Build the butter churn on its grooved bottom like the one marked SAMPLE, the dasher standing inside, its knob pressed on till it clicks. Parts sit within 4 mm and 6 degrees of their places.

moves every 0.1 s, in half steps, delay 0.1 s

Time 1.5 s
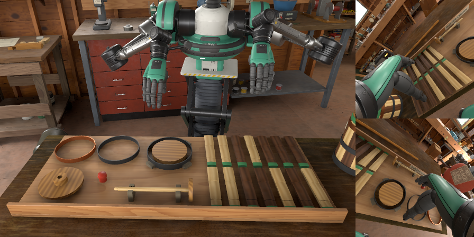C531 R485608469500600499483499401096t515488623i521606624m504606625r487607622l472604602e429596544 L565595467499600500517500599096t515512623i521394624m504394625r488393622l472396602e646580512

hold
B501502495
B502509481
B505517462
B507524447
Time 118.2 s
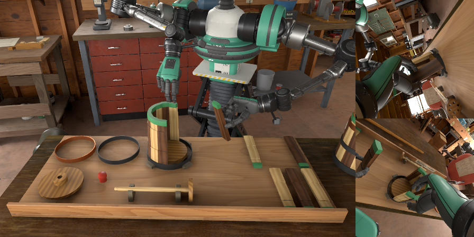C531 R497609475502599512475512404042t515518625i523576626m506576625r490540566l478539560e442541553 L542630457423539449555501417029t515475624i523431625m506431624r490457556l478458551e661579495

R501510503502500501500
R500522504 Lt500479494i500510498
R499530506502498501500
R500530504
R500530504e501508494
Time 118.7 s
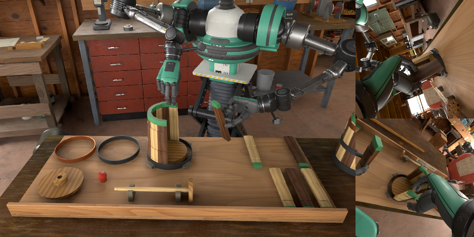C531 R497613475502599513476513404042t515518625i523576626m506576625r490540566l478539560e442543553 L542630457423539449555501417029t514475624i524431625m506431625r490457556l478458551e661579495

R501526503e503500495
R501516505e501500498
R502506508497500501500
R502500508
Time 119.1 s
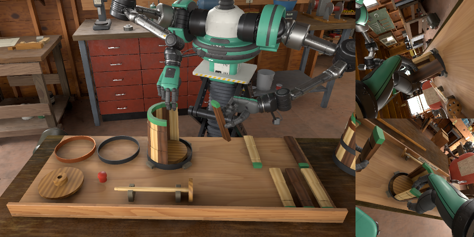C531 R497618476502599513476513404042t515518625i523576626m506576625r490540566l478539560e442544552 L541630457423539449555501417029t513475624i525431625m506431625r490457556l478458551e661579495

R502500508497500501500
Lt503479494
hold
hold
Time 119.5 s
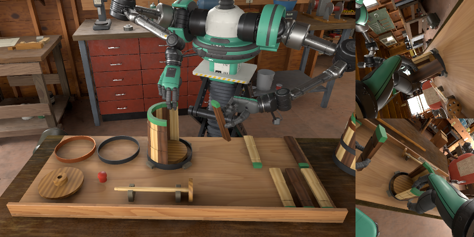C531 R497618478501599511476511404042t515518625i523576626m506576625r490540566l478539560e441544553 L541630457423539449555501417029t514475624i525431625m506431625r490457556l478458551e661579495

hold
hold
R499498497
R499496495
R498490492
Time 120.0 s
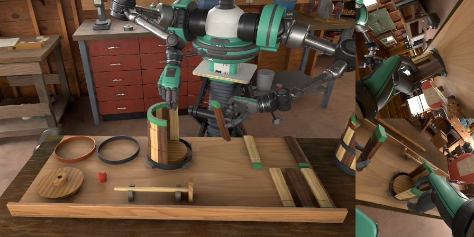C531 R497618477501599511476511404042t515518625i523576626m506576625r490540566l478539560e442544553 L541630457423539449555501417029t514475624i525431625m506431625r490457556l478458551e661579495

R500476493
R500460496
R499454497
R500460500
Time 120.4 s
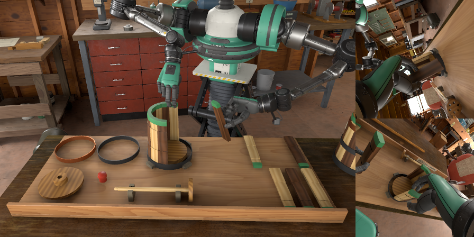C531 R497612476501599511476511404042t515518625i523576626m506576625r490540566l478539560e442542554 L541630457423539449555501417029t514475624i525431625m506431625r490457556l478458551e661579495

R499476502
hold
R500498500 Lt503479494i498511497
hold
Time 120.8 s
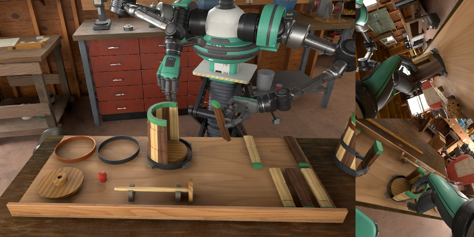C531 R497608476501599511476511404042t515518625i523576626m506576625r490540566l478539560e442541554 L541630457423539449555501417029t514475624i525431625m506431625r490457556l478458551e661579495

R503498499t500505500i500496500m500497500
R520490493i500495500m500495500
R544480485t500502500i500499500m500498500e527482467
R577464472t500507499i500497499m500498499r500500499l501500499e549470445
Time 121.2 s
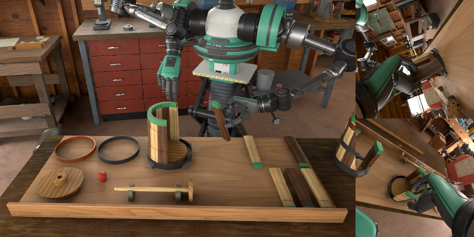C531 R499607475501599511476511404035t515522625i523572626m506572625r490540566l478539560e444539551 L541630457423539449555501417029t515475624i524431625m506431624r490457556l478458551e661579495

R599454466t500501500i500498500m500499500r500500499l501500500e562468435
R592458471t500504499i500496500m500498500l500500499e560474443
R566470479t500498500i501500500r500500501l500500501e544482461
R532486489i500501500l500500501
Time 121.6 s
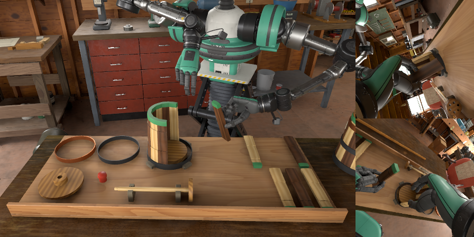C531 R517599469501599511476511404029t515526624i523569626m506570625r490540566l479539559e456534540 L542630457423539449555501417029t515475624i524431625m506431624r490457556l478458551e661579495

R509494496l501500500
hold
hold
R507492488496512500500
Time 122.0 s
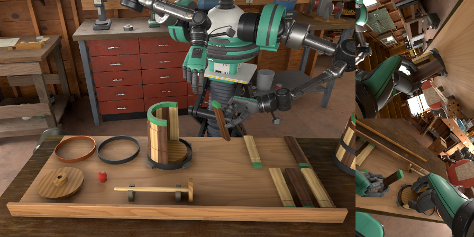C531 R519598468501599511476511404032t515524624i523570625m506570625r490540567l479539560e457533539 L541630457423539449555501417029t515475624i524431625m506431624r490457556l478458551e661579495

R514484476492528502500
R523478458493548500500
R528478445498562496500e581486451
R528490438514566485500
